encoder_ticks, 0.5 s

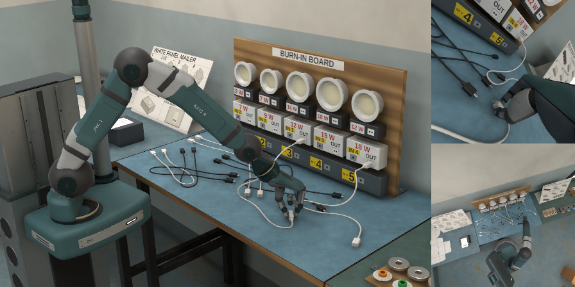R joints -47 28 108 7 -4, 447 429 19, 3 -3 -100, 64 76 0, 0, tips 15 37 124, 16 59 126, 6 45 63. Torso joints 473. Base. Camera 1307 -676 802, -67 64 -38, 71 70 -5
1518,2368,3280,2122,2001,0,15,37,124,16,59,126,6,45,63,473,0,0,2048

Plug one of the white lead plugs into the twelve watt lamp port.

1517,2372,3281,2119,2004,0,17,51,119,19,44,120,6,45,63,473,0,0,2048
